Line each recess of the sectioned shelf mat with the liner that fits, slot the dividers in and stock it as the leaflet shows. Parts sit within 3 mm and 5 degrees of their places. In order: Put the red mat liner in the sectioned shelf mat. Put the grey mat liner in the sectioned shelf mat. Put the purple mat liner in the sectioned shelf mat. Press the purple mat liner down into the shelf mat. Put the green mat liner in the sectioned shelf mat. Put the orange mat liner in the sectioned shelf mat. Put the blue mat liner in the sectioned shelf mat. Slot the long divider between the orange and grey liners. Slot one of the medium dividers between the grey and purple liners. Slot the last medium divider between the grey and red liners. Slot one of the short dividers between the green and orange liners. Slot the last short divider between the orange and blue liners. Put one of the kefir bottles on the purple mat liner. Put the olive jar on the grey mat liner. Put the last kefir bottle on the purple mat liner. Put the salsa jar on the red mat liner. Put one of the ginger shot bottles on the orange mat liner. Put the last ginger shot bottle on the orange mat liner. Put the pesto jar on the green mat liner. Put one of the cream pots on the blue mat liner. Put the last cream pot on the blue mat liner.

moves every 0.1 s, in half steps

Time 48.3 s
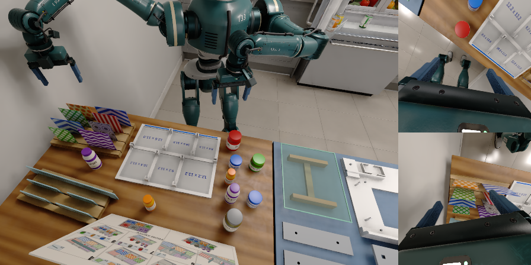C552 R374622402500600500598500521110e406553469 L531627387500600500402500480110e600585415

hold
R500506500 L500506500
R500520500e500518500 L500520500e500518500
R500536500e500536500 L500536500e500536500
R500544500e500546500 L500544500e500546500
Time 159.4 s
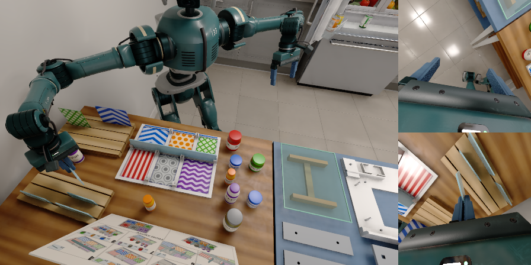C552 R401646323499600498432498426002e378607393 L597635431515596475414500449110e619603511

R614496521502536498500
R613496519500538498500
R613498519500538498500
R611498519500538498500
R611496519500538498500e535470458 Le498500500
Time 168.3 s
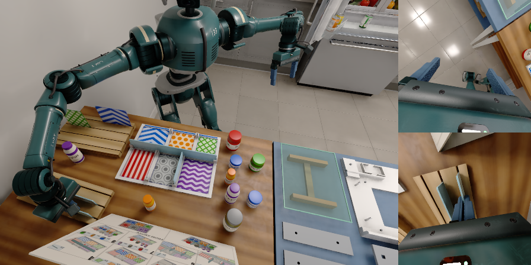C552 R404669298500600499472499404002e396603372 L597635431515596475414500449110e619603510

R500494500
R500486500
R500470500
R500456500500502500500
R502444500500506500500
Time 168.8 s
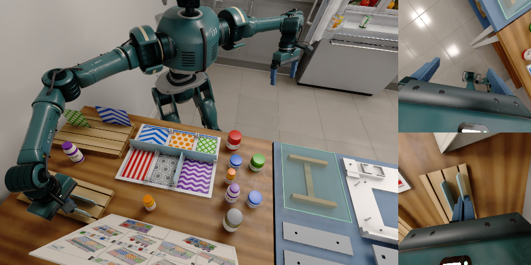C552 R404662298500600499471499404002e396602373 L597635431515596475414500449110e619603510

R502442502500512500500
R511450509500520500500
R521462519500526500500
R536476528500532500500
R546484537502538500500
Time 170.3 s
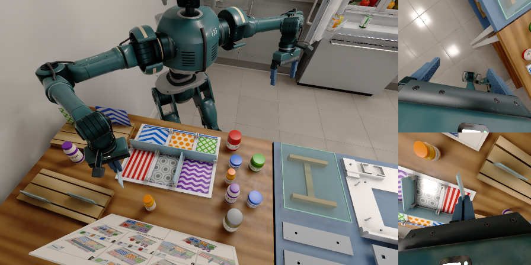C552 R437649325500600499407500464002e387602381 L597635431515596475414500449110e619603510

R557496547500540500500e506490494
R557496545500540498500e509490491
R555500545502540498500
R553498543502538500500
R549502541502536500500
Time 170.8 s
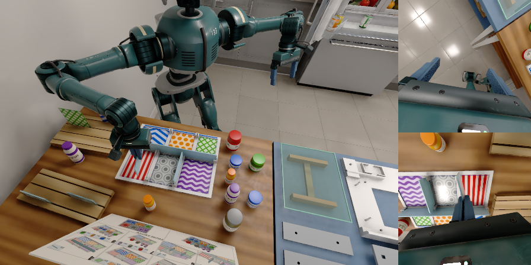C552 R453648338500600500400500501002e390599379 L597635431515596475414500449110e619603510

R542506535500532500500
R530516524500526498500
R517526515500518498500
R506536506500510500500
R502540502500504500500
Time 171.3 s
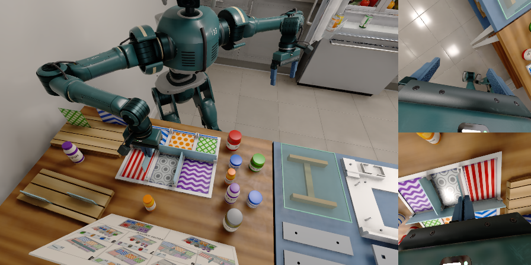C552 R459655343500600500402500519002e391599377 L597635431515596475414500449110e619603510

R500540500
R500532500
R500520500
hold
hold
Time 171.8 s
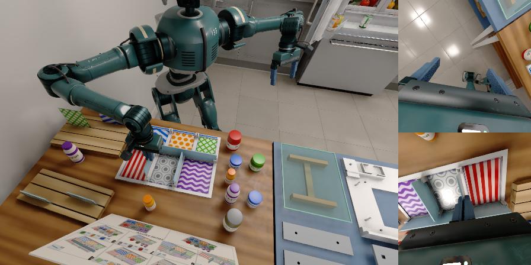C552 R459660343500600500402500519002e392600376 L597635431515596475414500449110e619603510

hold
R500504498500502500500
R500510496
R500516496
R500518498
R500522500
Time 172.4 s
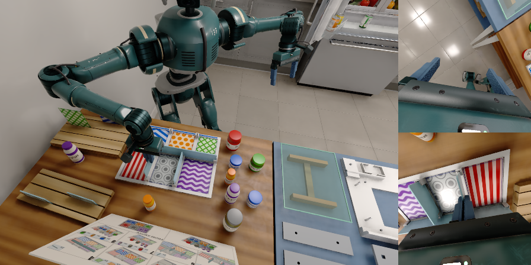C552 R459663342500600500402500520002e392601376 L597635431515596475414500449110e619603510

R500526500
R500524502
R500516502
hold
hold
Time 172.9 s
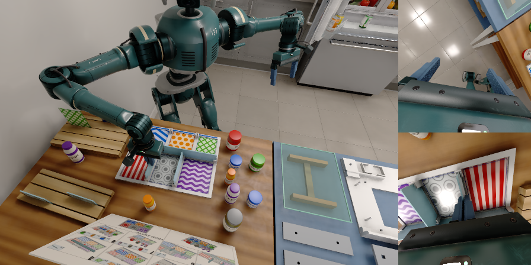C552 R459668342500600499402501520002e392602376 L597635431515596475414500449110e619603510

hold
R500502502500500502514
hold
hold
hold
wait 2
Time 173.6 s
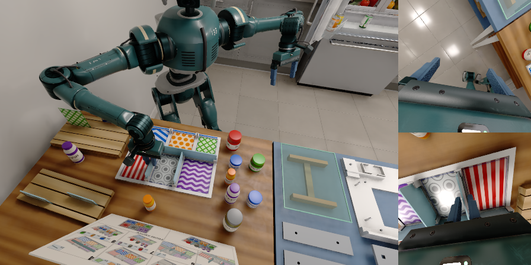C552 R459668342499600500402500520016e393602375 L597635431515596475414500449110e619603510

R500476500
R500452500
R502436500500496498500
R500436500500492500500
R492450494502486500500
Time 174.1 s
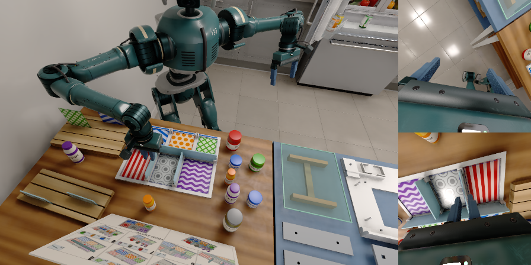C552 R459658342500600499402500518016e392600376 L597635431515596475414500449110e619603510

R481468487502480500500
R469484480500472500500
R458490472500464500514
R452494467500462500500
R448498465500462500500
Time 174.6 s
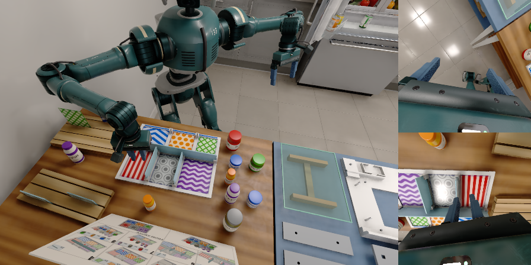C552 R450651337500600500400500491028e389601380 L597635431515596475414500449110e619603510

R448498465500462502500
R448498465500462502500
R450498465500460500500
R448498465498460500500
R448498465498462500500
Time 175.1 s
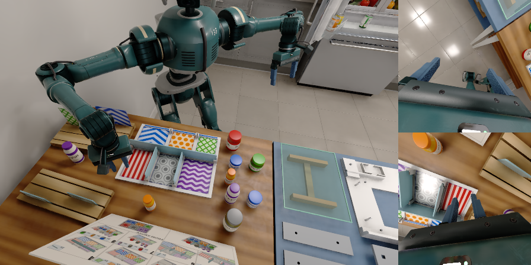C552 R437651327500600500410500457030e386602383 L597635431515596475414500449110e619603511

R448498465500462500500
R448498465500460500500
R448498465500460500500
R448498467500462500500
R450498465500462500500
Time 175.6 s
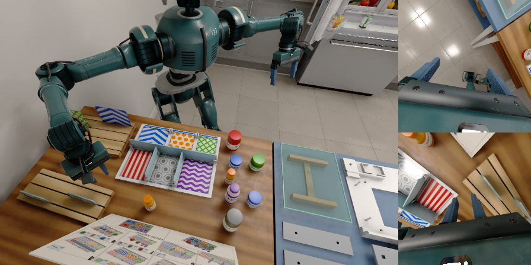C552 R423650318501600500430501429030e385603383 L597635431515596475414500449110e619603511

R450500465498460502500
R450500465498460502500e508490496
R450500467500462500500
R454500469500464500500
R462508476500470500500
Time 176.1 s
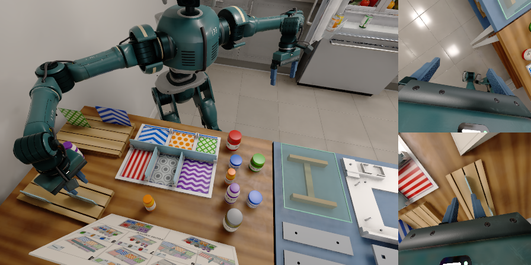C552 R411650310501600500455500411030e387601381 L597635431515596475414500449110e619602511

R473514482498474500500
R483524489498482500500
R494530496500488502500
R498522500
R500510500
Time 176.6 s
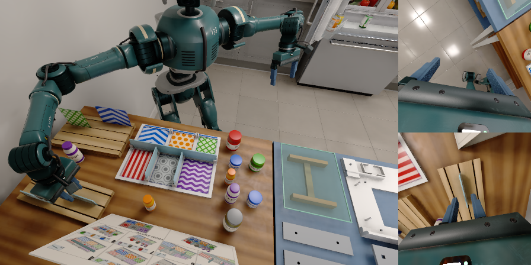C552 R406656307500600500472500404030e388602380 L597635431515596475414500449110e619602511

hold
hold
R502516502
R502534502498500498483
R500544504
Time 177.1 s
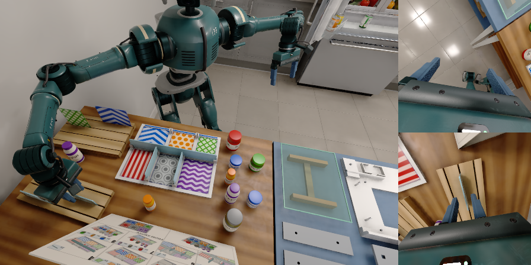C552 R406659307500600499472499404027e388603380 L597635431515596475414500449110e619602511

R500544502
R502540500
R502534500
R500520500
hold
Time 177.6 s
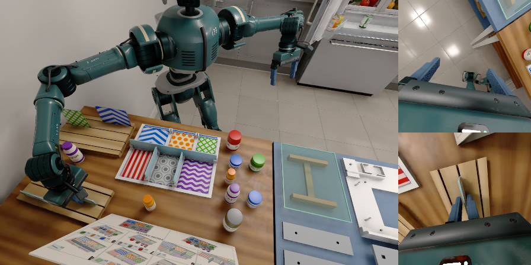C552 R406669308501600499472499404013e388604380 L597635431515596475414500449110e619602511

hold
R500498500500500500487
hold
hold
hold
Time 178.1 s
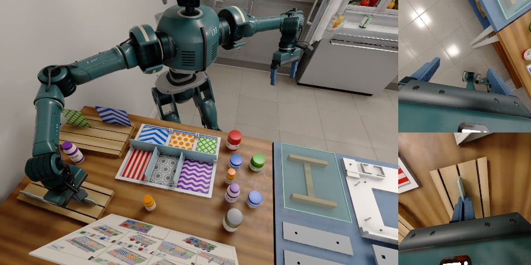C552 R406669308501600499472499404002e388604380 L597635431515596475414500449110e619602511

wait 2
R500494500
R500486500
R500470500
R502460504500502500500
R505458518500506500500
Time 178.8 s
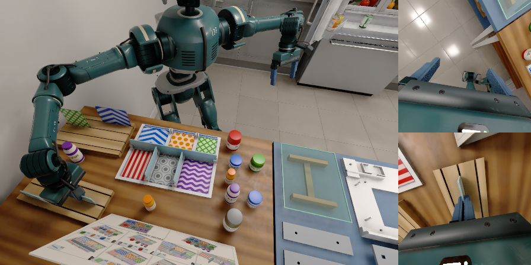C552 R406663308501600499472499404002e387603381 L597635431515596475414500449110e619602511

R508464540500510502500
R516472569502518500500
R528476590502526500500
R548480593502532500500
R569482584500538500500
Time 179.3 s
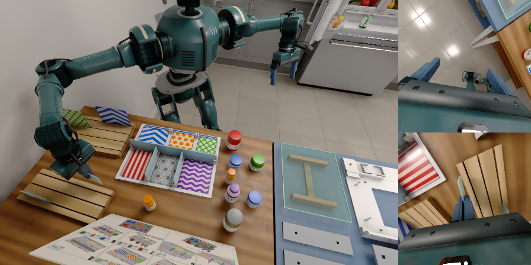C552 R412656325500600499455499411002e379606393 L597635431515596475414500449110e619602511

R585486571502540498500
R592490561502540498500
R597492550502540498500
R601492546502540500500
R601492544502540500500
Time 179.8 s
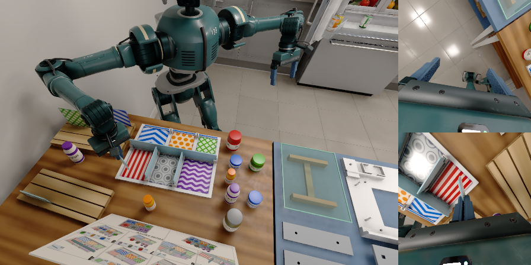C552 R436653341500600499426499433002e380605390 L597635431515596475414500449110e619602511

R599492544500540498500
R599492544500542498500
R599492542500542498500e547474445 Le498500500
R601492542502540500500e556470440
R601492542500540500500e564468440
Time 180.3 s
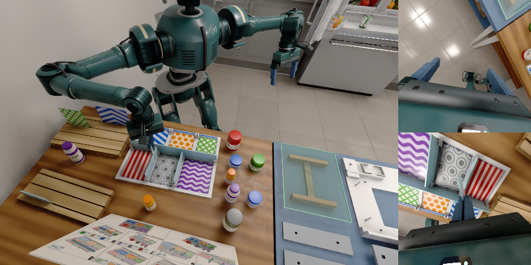C552 R462650352500600499407500464002e391600377 L597635431515596475414500449110e619603511

R599492544500542498500e573470443
R599490542500542498500
R597492542500540498500
R595494540500538498500
R587498539500536498500
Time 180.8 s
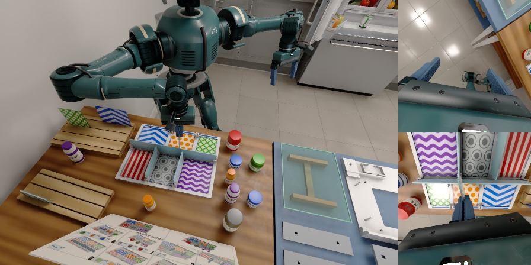C552 R485649362500600499400500495002e413592363 L597635431515596475414500449110e619603510

R576502533502534500500
R553512523502526500500e559488482
R533524514500518498500
R512534505500510498500
R504540502
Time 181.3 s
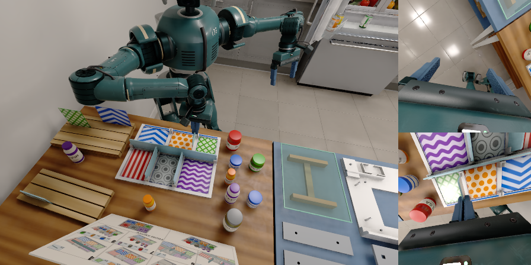C552 R500653369500600499402500519002e426591358 L597635431515596475414500449110e619603510

R500540500
R500534500
R498520500498500500500
hold
hold
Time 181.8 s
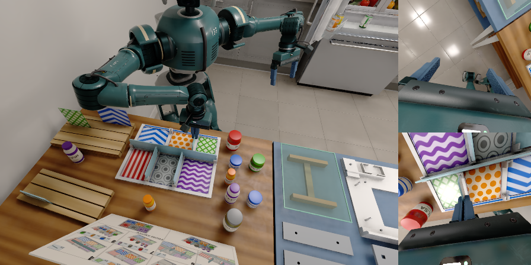C552 R500660369500600499402500520002e427594357 L597635431515596475414500449110e619603510

R500500500
R500502500
R500508498
R500514498502500500500
R500518500
R500518500
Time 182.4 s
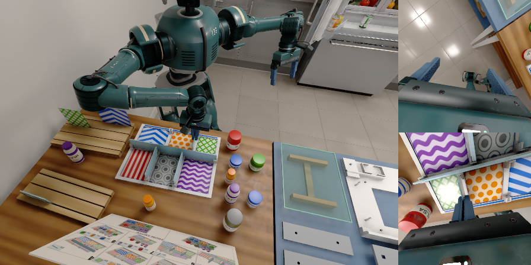C552 R500662369500600500402500520002e427595357 L597635431515596475414500449110e619603510

R500522500
R500524500
R500522500
R500516500
R500510500
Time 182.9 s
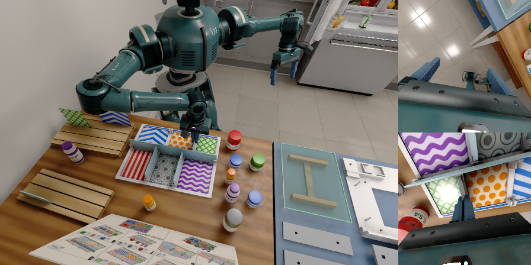C552 R500668369500600500402500520002e428598357 L597635431515596475414500449110e619603510

hold
hold
R500500500500500500514
hold
hold
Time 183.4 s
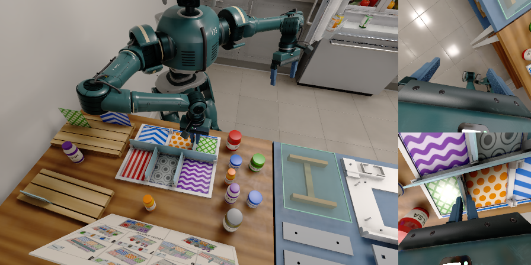C552 R500668369500600500402500520015e428598357 L597635431515596475414500449110e619603510

hold
hold
hold
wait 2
R500478500
R500454500
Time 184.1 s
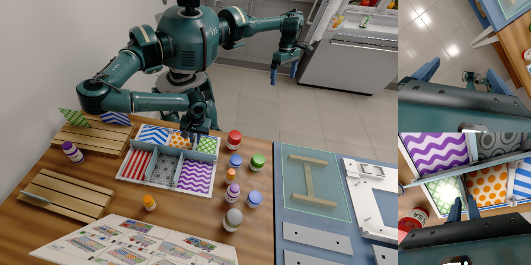C552 R500668369500600500402500520016e428598357 L597635431515596475414500449110e619603510

R500438500e496466506
R498438498500496500500
R488452495500492500500
R471468488500488500500
R444482475500480500500
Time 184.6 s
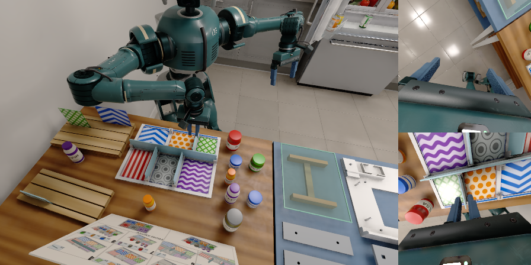C552 R498653368501600499401501515016e423592359 L597635431515596475414500449110e619603510

R422488465500474500514
R407494458502470502500
R401496454500470502500
R399498454500468500500
R399500456500468500500
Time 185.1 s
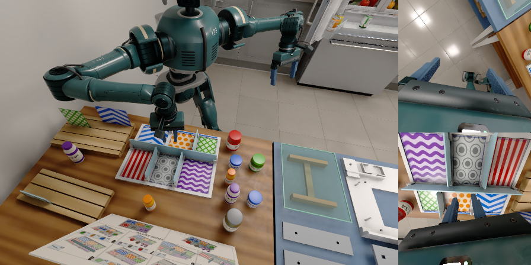C552 R474651357501600500401501489030e400597370 L597635431515596475414500449110e619603510

R399500454500468502500
R401500454500468502500
R399498454500468500500
R399498454500468500500
R399498454498468500500
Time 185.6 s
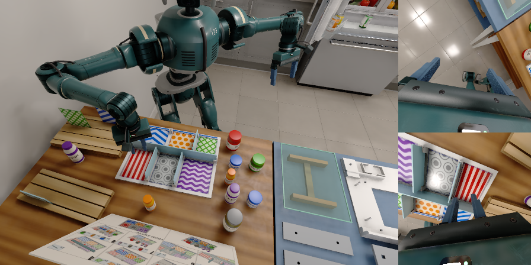C552 R448651345501600500408501461030e384603385 L597635431515596475414500449110e619603510

R399500454498468502500
R399500454500470502500
R399498454500470500500
R399498454500468500500
R401498454498468500500
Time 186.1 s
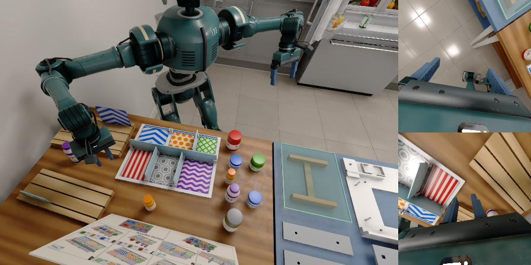C552 R421651333501600500422501437030e378606394 L597635431515596475414500449110e619603510

R401500452498468502500
R399500452498468502500
R399498454500468502500
R399498454500468500500
R401498454498468500500
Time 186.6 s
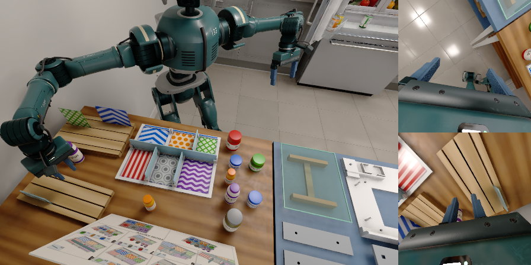C552 R394650321501600500443501418030e378606393 L597635431515596475414500449110e619603510

R403500454498468502500
R405500454498468502500
R411504455500470502500
R428508464500476502500
R448514473498482502500
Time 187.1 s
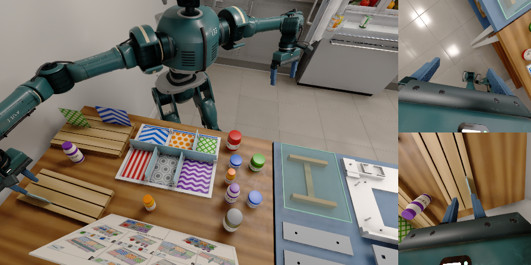C552 R372651311501600500464501407030e385604383 L597635431515596475414500449110e619603510

R473524484498488502500
R492530493498492502500
R500520496
R500508500500500500500
hold
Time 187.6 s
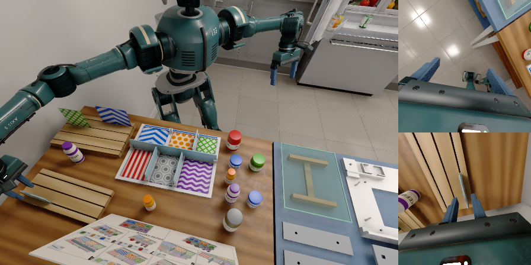C552 R367656308500600500472500404030e387604381 L597635431515596475414500449110e619603510

hold
hold
hold
R502516500
R502534500498500500483
R502544502
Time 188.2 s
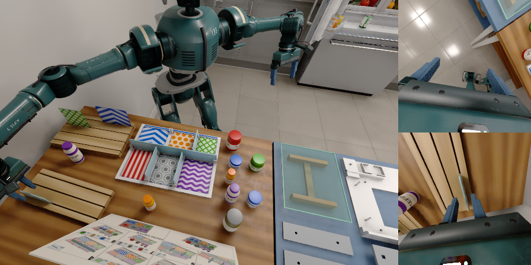C552 R367660308500600499472499404030e387605381 L597635431515596475414500449110e619603510

R500544502
R500540500
R500534500
R500520500
R500506500
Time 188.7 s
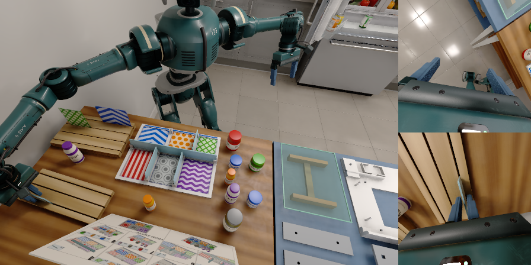C552 R368669308500600499472499404013e387607381 L597635431515596475414500449110e619603510

hold
R500498500500500500487
R500500500
hold
hold
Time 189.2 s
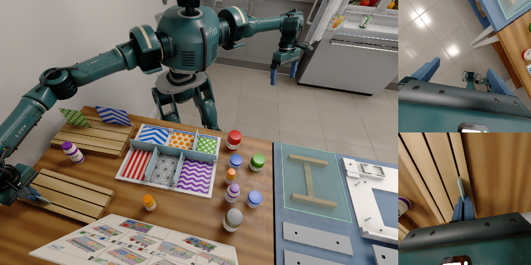C552 R368669308500600499472499404003e387607381 L597635431515596475414500449110e619603510

hold
hold
R500494500
R500486500
R500472500
R500458500
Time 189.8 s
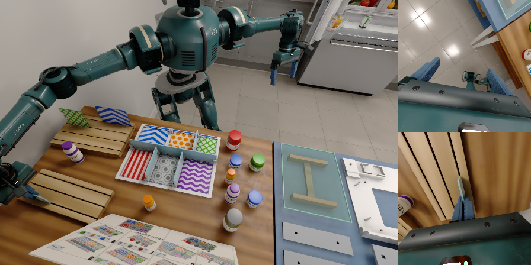C552 R368666308500600499472499404002e387606381 L597635431515596475414500449110e619603510

R500450500500502500500
R504452504500506500500
R521464513500512500500
R542476526500520500500
R567484542502528500500
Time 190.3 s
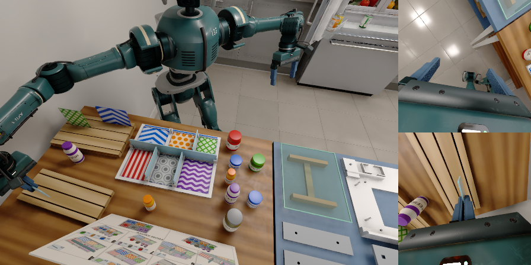C552 R374655312500600499461499408002e383605386 L597635431515596475414500449110e619603510

R584488555502534498500
R592492561502538498500
R596492562500538498500
R598494562502538498500e482506537
R596494562502538498500e488506527
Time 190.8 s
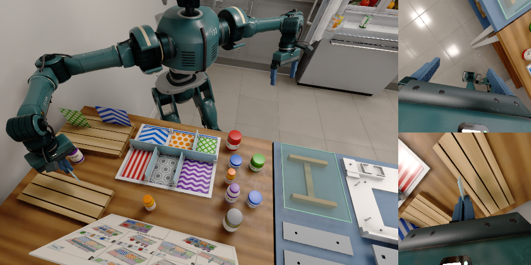C552 R397653328500600499433499426002e376605399 L597636431515596475414500449110e619604510

R596494560502538498500e491506519
R596494562502538498500e495504512 Le502500500
R598494562502538498500
R598492562502538498500
R598494562502538500500
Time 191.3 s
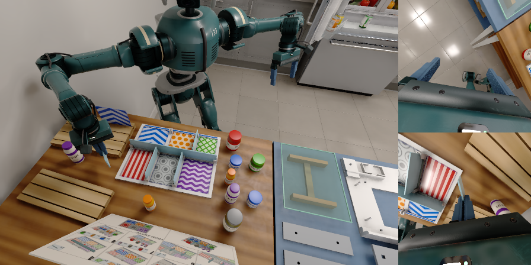C552 R422651344500600499412499453002e374606402 L597635431515596475414500449110e620604510

R598494562502538500500
R598494560502538498500
R596494562502538498500
R596494562502538498500
R596494560502536500500
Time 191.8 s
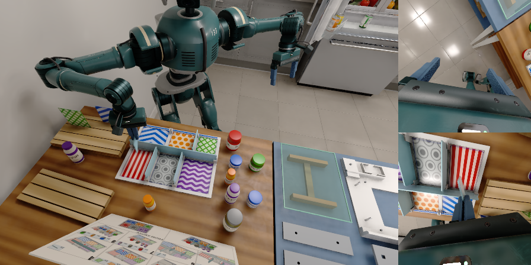C552 R447649360500600499401500485002e379605393 L597635431515596475414500449110e620604510

R596494558502536500500e544490433
R592496559500536498500e554486433
R584500555500534498500e556484436
R573504548502532500500e558490438
R550514531502524500500e542492459
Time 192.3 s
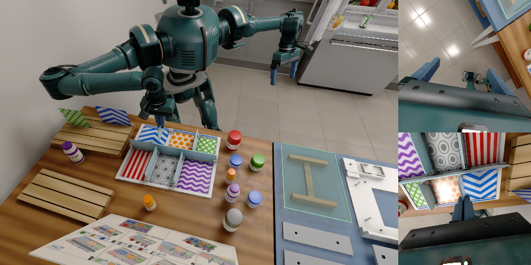C552 R469649373500600500401500514002e393602375 L597636431515596475414500449110e619603510

R529526516500516498500e523504479
R510534507500508498500e510510493
R502540502e502508500
R500540500
R500532498
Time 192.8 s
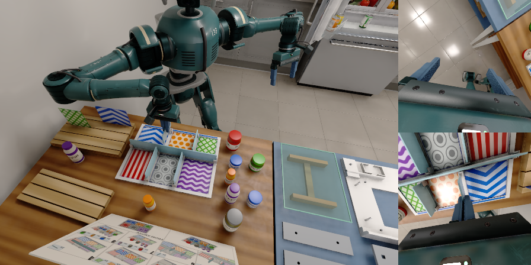C552 R471658375501600500402501519002e396604373 L597635431515596475414500449110e619604510

R500518500
hold
R500500500
hold
R500502500
R500506498
R498514496500502502500
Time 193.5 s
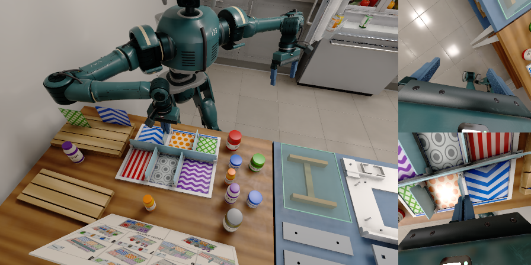C552 R471660375501600500402501519002e396604373 L597635431515596475414500449110e619604510

R498518498
R500520500
R500522500
R500524500
R500522500
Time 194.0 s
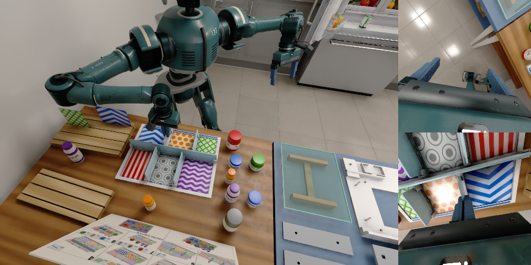C552 R471666374500600500402500520002e396606372 L597635431515596475414500449110e620604510

R500516500
R500508500
hold
hold
R500500500500500500514
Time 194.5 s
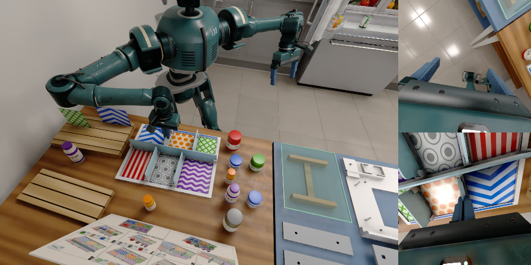C552 R471668374500600500402500520002e396607372 L597635431515596475414500449110e619604510

hold
hold
hold
hold
hold
